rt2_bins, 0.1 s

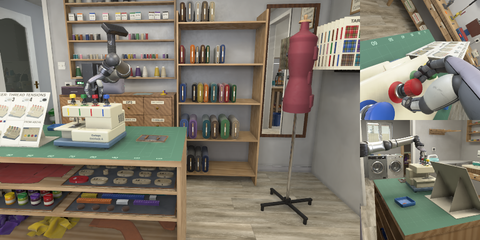R 197 -695 258, 0 0 -100, -97 -25 0, 38, tips 12 14 105, 20 65 105, 5 64 105, -8 34 56. Base. Camera 722 -1871 388, -7 98 -21, 100 8 0

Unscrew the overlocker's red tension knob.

0 128 128 128 128 128 128 135 128 128 128 128 128 128 128 128 128 128 128 128 128 128 128
